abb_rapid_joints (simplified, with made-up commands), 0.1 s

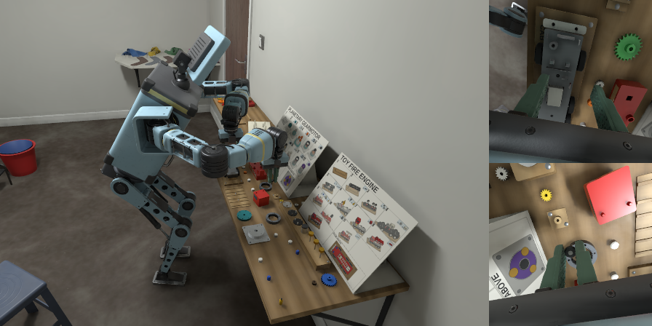R joints 123 50 -91 96 -89 90 -59, 546 -290 76, 1 0 -100, -97 -26 -1, 14. L joints 126 2 -92 106 94 -87 26, 360 -74 84, 1 0 -100, 98 21 1, 58. Torso joints 345. Base. Camera 375 -1481 871, 3 86 -51, 100 -2 4
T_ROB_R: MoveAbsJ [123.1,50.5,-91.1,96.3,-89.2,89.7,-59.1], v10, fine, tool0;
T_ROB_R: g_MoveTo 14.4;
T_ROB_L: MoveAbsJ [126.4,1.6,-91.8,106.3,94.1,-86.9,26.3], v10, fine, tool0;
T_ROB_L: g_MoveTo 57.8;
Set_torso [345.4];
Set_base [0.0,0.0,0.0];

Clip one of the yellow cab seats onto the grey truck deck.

T_ROB_R: MoveAbsJ [123.8,49.8,-90.0,106.1,-88.1,91.1,-48.7], v400, fine, tool0;
T_ROB_R: g_MoveTo 0.2;
T_ROB_L: MoveAbsJ [125.8,11.3,-92.0,112.9,93.2,-87.2,18.8], v400, fine, tool0;
T_ROB_L: g_MoveTo 17.8;
Set_base [0.1,0.0,0.0];
